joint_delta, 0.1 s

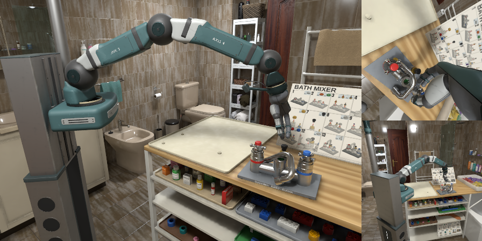R joints 15 59 55 45 -68, 738 -203 1056, -8 -56 -83, 67 59 -46, 34, tips 15 23 125, 24 71 126, 6 72 125. Torso joints 771. Base. Camera 358 -923 1359, 6 95 -31, 100 -8 -4

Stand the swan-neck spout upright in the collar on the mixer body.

R499504505466591501t500500500i500500500m500500500 B500500500
